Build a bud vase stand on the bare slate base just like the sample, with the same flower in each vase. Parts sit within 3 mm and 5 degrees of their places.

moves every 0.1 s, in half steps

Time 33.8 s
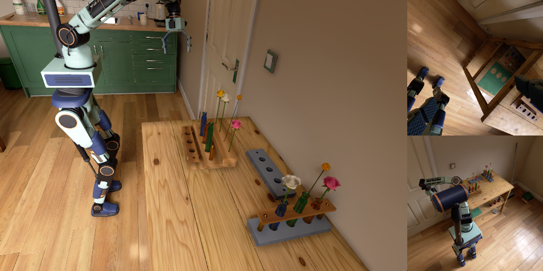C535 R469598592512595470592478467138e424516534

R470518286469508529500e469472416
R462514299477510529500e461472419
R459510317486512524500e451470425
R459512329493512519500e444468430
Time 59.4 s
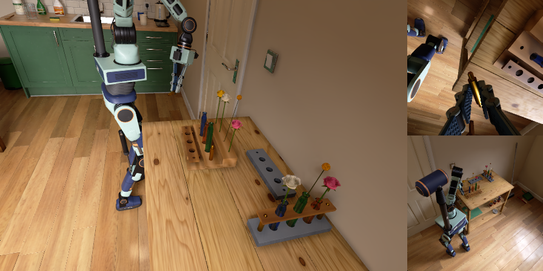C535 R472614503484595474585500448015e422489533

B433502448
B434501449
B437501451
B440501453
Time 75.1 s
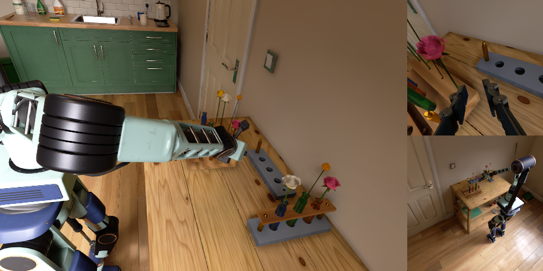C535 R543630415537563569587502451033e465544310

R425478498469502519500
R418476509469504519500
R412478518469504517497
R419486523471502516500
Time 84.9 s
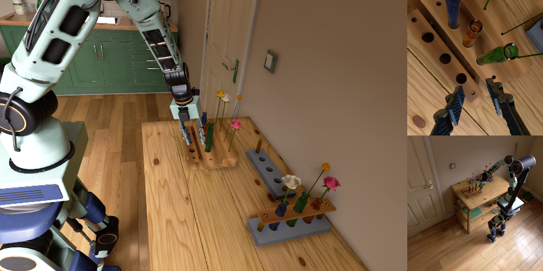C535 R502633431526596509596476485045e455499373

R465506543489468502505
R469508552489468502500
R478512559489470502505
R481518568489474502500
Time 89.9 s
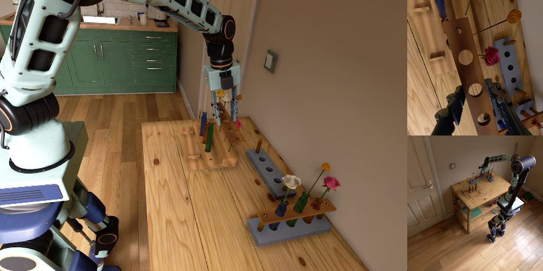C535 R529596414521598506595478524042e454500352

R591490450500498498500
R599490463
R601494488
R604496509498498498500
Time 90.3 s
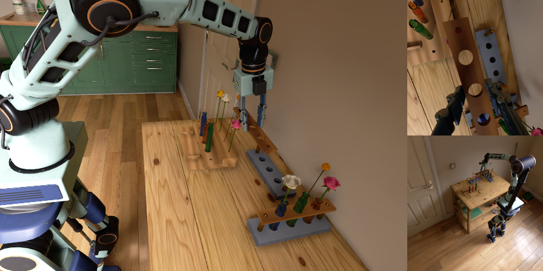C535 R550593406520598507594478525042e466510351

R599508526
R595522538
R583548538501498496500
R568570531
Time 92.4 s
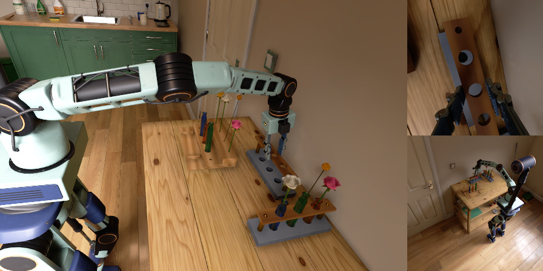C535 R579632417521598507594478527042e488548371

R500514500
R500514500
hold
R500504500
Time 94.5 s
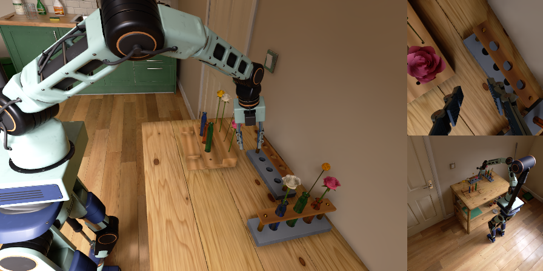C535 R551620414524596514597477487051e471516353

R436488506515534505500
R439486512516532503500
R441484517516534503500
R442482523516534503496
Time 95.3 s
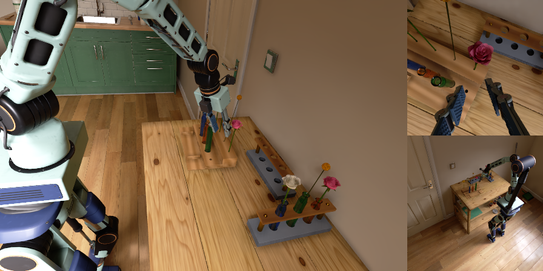C535 R523612423532592522576489436043e449495360

R434478554514532502500
R445488552514532502500
R461500540514528502500
R481508527512522502500
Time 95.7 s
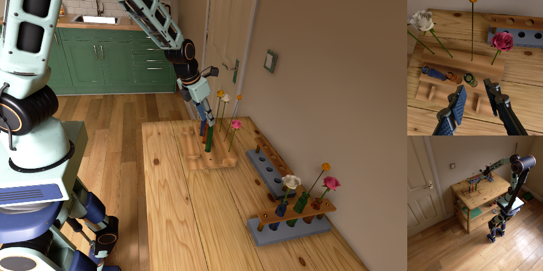C535 R511609434536590524559497419038e438489370

R495516515506514501500
R503516509502508500500
R503508505502502500500
hold
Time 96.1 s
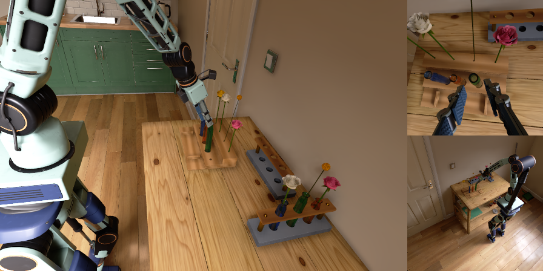C535 R511612436538589524553500415038e439489373

R500500498
hold
R502506502
R508516503
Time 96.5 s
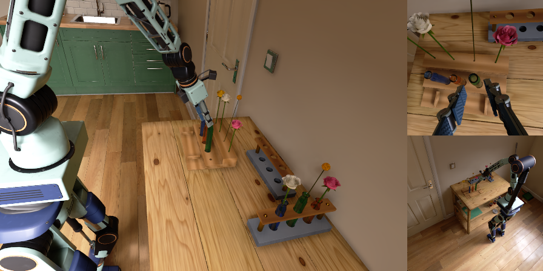C535 R511612436538589524553501415038e439489373

R511528506498500502500
R515536510
R516540511
R516540511
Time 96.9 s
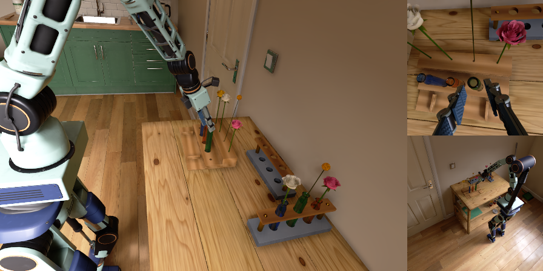C535 R514620438537590523553500415038e446493378

R515534508
R511526506
R508516503
R506508503
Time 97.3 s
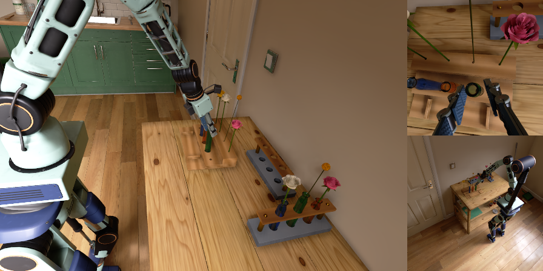C535 R517626439537590523553500415038e450496382

R502504502
hold
hold
hold
R500500500500500500478
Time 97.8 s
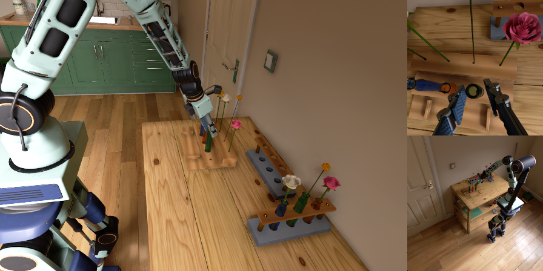C535 R517626440537590523553500415038e450497383

hold
hold
hold
hold
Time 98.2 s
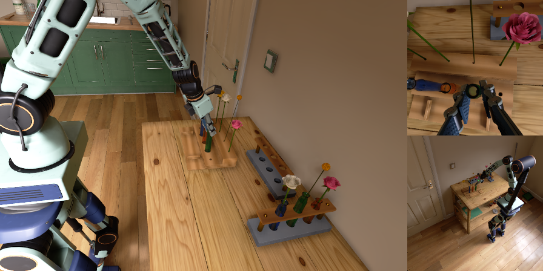C535 R517626440537590523553500415021e450497383

hold
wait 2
R500486500
R500472498
R504462490500502500500
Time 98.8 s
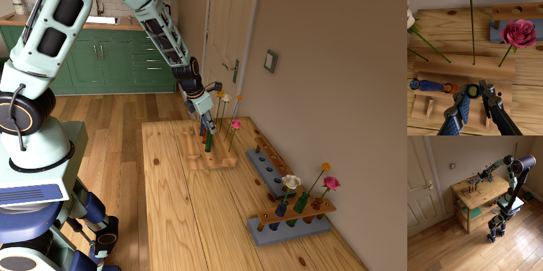C535 R517622439537590523553500415021e449496380

R507456481500504500500
R515446460500506500500
R522438437500506500500
R531438424502506500500
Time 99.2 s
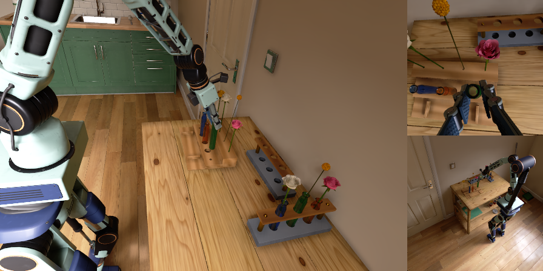C535 R521610429538590522549500413021e444492370

R539440421502510500500
R556448430500512500500e497502447
R574456445500514500500e522516453
R594466461500514500500
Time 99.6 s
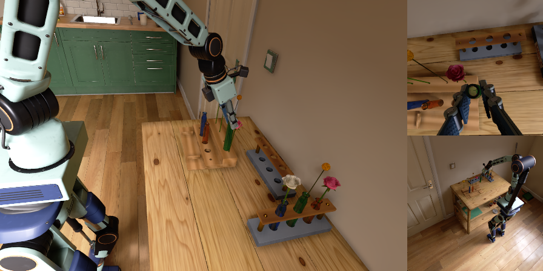C535 R532600416540590519542501409021e443492358

R603476478500512500500
R608488493498512498500
R607496505500510498500
R610500512501510496500
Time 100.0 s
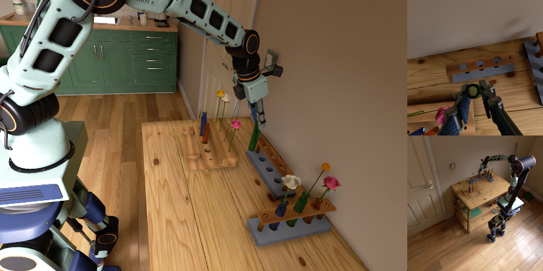C535 R558596414540590515533501406021e458502358

R607504513501508496500
R597512514501508496500
R582520509498508498500
R549526508499506496500
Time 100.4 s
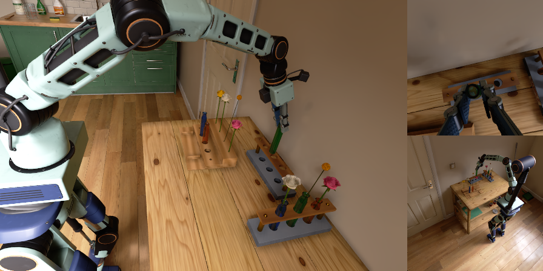C535 R578600416541590512528501404021e473517364

R523526506501504496500
R508516503
hold
hold
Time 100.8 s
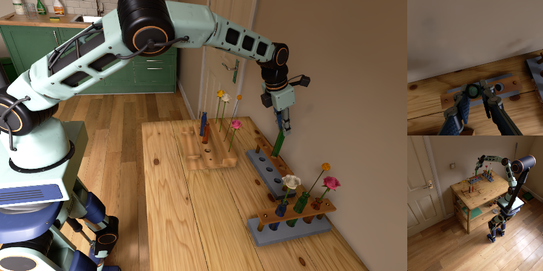C535 R580603416542590512526501404021e475520365

hold
R500504502
R500510502498500502500
R500512502
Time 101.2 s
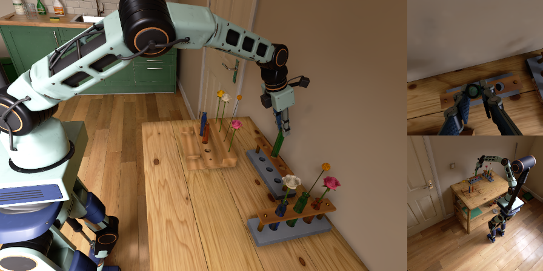C535 R579604417542590512527500404021e476520366

R500512500
R500518498
R500528498
R500540500
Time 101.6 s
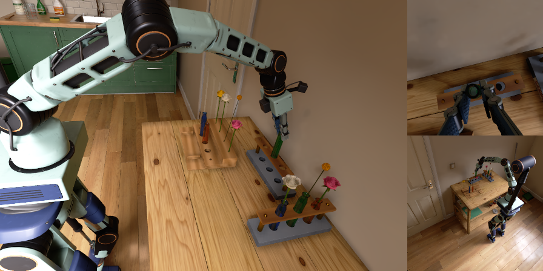C535 R579608417542590511526500404021e477522366

R498550500
R500550500
R500544500
R498536500
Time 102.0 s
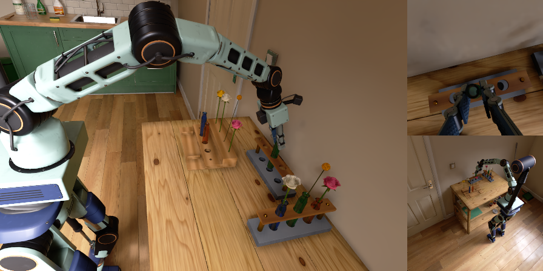C535 R579620417542590511526500404021e479525366

R500526500
R500518500
R500516500
R498518500
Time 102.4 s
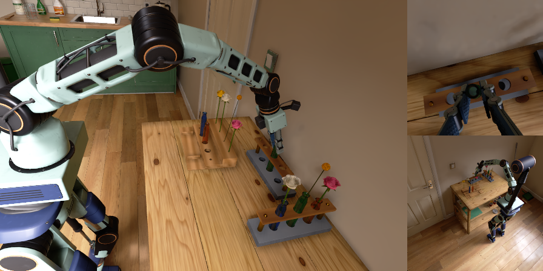C535 R579624417542590511526500404021e480527367

R498516500
R500510500
hold
hold
R498502500500500500515
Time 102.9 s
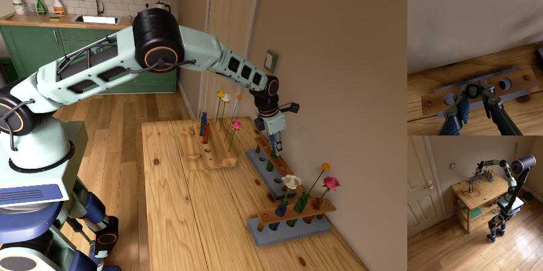C535 R579626417542590511526500404021e480528367

hold
hold
hold
R498492500
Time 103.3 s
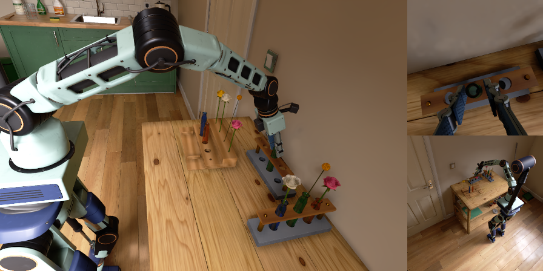C535 R579626416542590511526500404036e480528367

R490478498
R481460495
R475446492
R466440495500498500500e465450490
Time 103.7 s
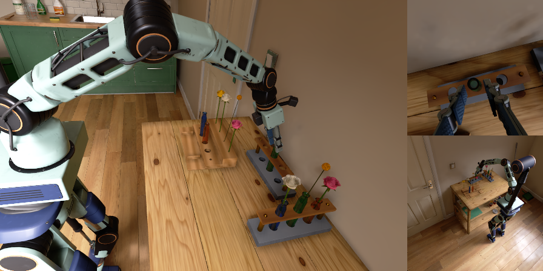C535 R576620416542590512526500404036e476521365

R455434503500494500500e457442489
R442432511500492502500
R428432519500492502500
R419436527500490502500
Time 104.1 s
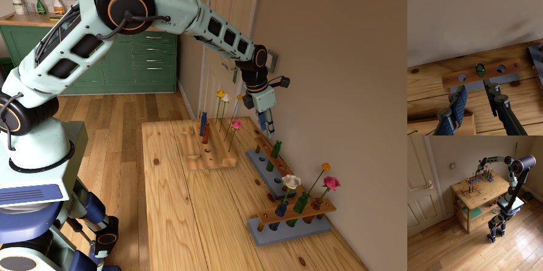C535 R563604417542590514531500405036e465508362

R414438533500488500500
R411450536500488502500
R408466542500484502500
R409490548500482502500
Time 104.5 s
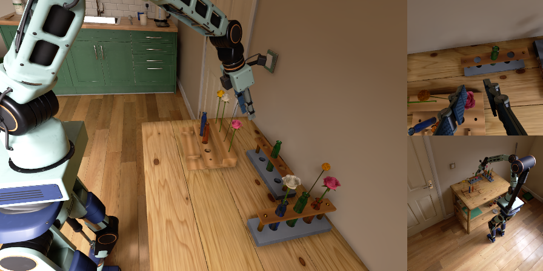C535 R543592425541589518541500409036e451496362

R408512556502482502500
R418536558502484502500
R428554555500484500500
R432564556500486500500
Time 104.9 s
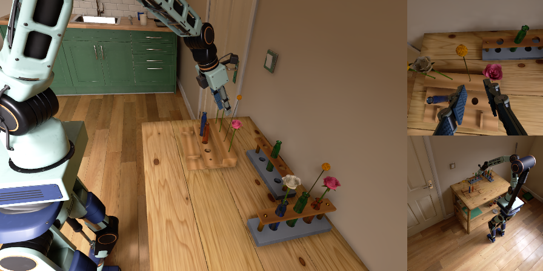C535 R525599437538589523552500415036e445492366

R436568554500490502500
R447570552500492502500
R456572548502490500500
R472560536502492500500
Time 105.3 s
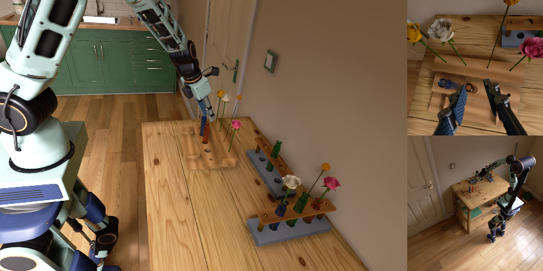C535 R513615449536589526558500419036e448494376

R488542522500494500500
R500522512
R501508504
hold
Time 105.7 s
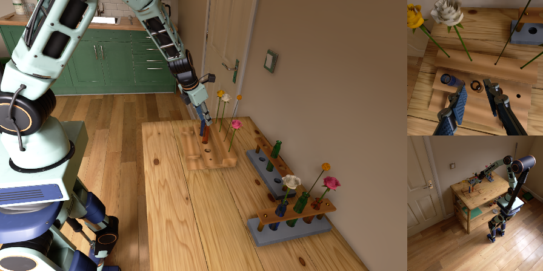C535 R511621452536589527560500420036e451497381

hold
R506512503
R509526506
R511530508
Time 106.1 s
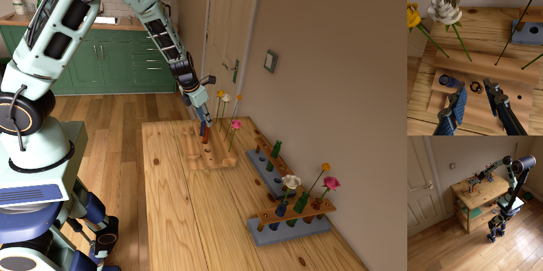C535 R512624452536589527560500420036e452498382

R511526508
R507516505
R504508503
R502502500
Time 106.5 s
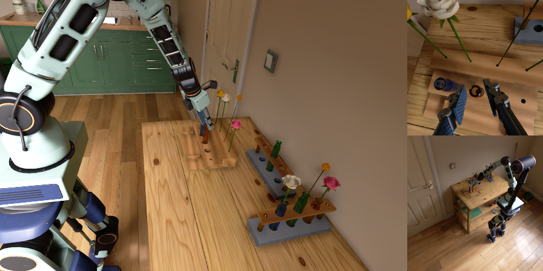C535 R514628454536589527560500420036e455501385

R500500500
hold
R500500500500500500476
hold
hold
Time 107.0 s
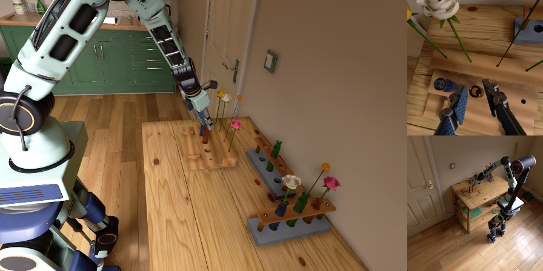C535 R514628454536589527560500420033e455501385

hold
hold
hold
hold
hold
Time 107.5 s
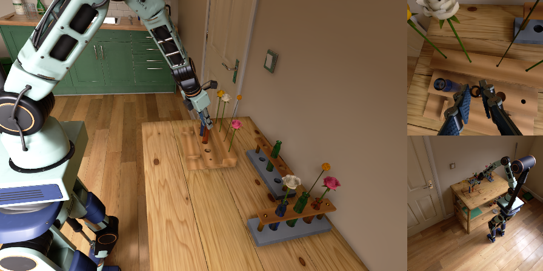C535 R514628454536589527560500420020e455501385

R500486500
R500472498
R502462488
R506460475500504500500
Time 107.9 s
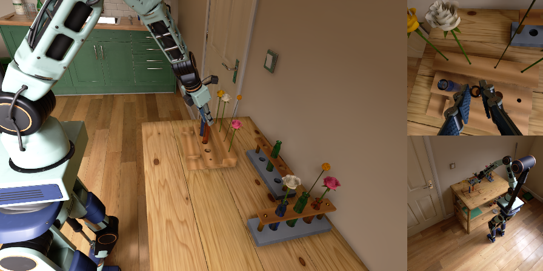C535 R514622452536589527560500420020e453499381

R517458448500506500500
R523460423500506500500
R528464405500506502500
R530470402500506502500
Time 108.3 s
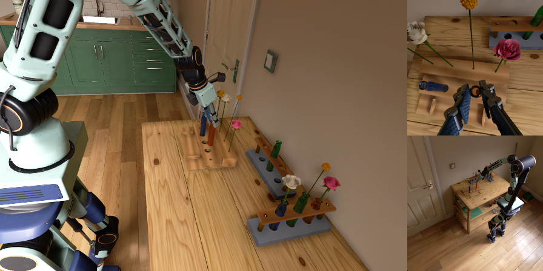C535 R520613435537589525556500417020e449494369

R535470398500508500500
R540472401500508500500
R555470414500510500500
R574470431500514500500e509512467
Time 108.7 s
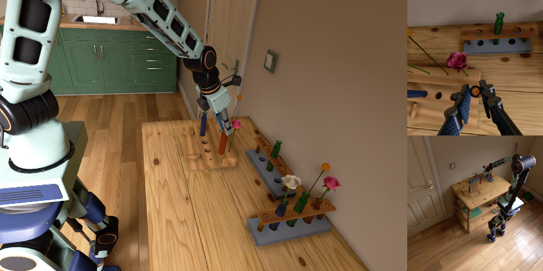C535 R530606415539589523550501413020e446494354

R589472466500516500500
R597474500498514500500
R601478529498512500500
R598484548500510498500
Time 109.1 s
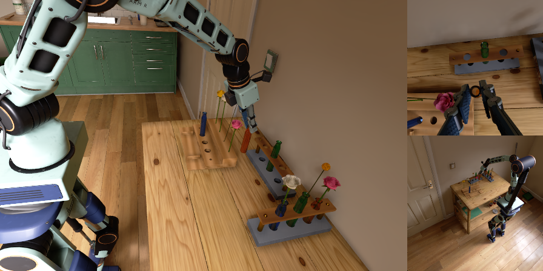C535 R552601416539590519541501409020e457501355

R594488558501508496500
R590492559499508496500
R582500556499508496500
R571510548501506496500
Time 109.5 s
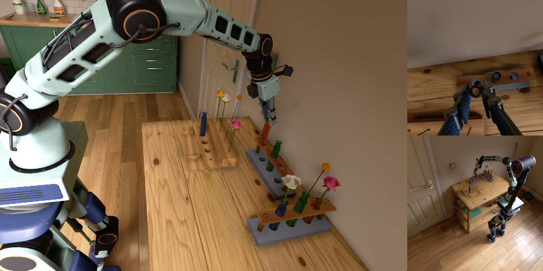C535 R570600428541590516536500407020e471514366

R547520534501504496500
R522524516501504496500
R507514505
hold
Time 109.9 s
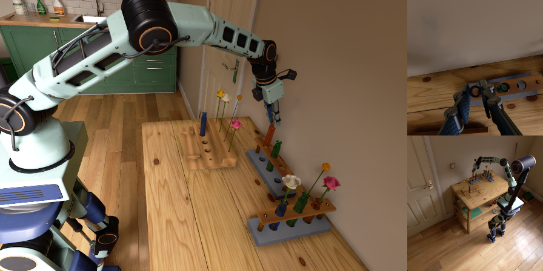C535 R575605431542589515534500406020e476521371

hold
hold
R500504502
R500510502
R500512500
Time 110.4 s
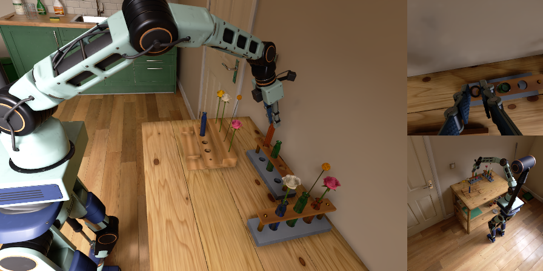C535 R575606431542589515534500406020e476521371

R500514500
R500520500
R500528500
R500540500
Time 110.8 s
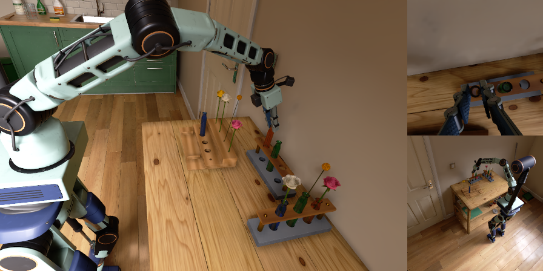C535 R575611431542589515534500406020e477522371

R498548500
R500550500
R500546500
R498536500
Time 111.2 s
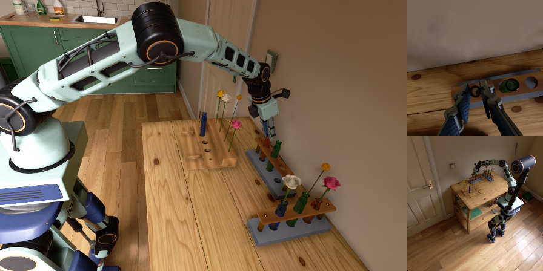C535 R575622431542589515534500406020e479526372

R500524500
R500518500
R500518500
R500518500
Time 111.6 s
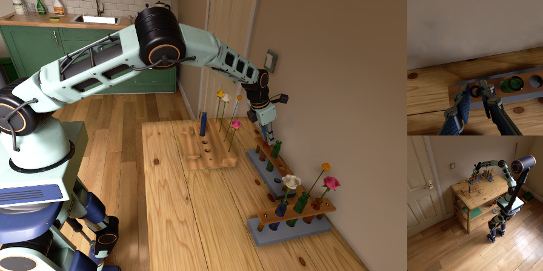C535 R575626431542589515534500406020e480528372

R500516500
hold
hold
R500502498500500500516
hold
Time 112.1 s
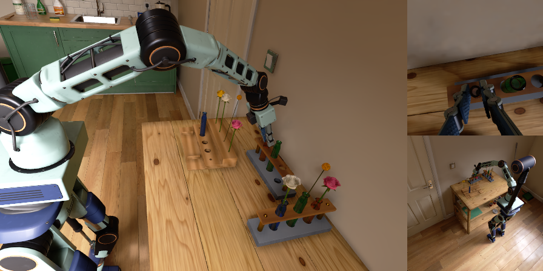C535 R575627431543589516534500406020e481529372

hold
hold
hold
hold
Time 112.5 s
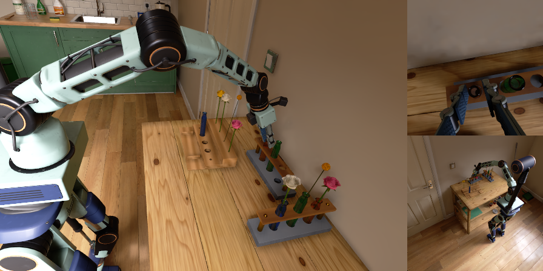C535 R575628431542589516534500406036e481529372

hold
hold
R498496500
R492484499
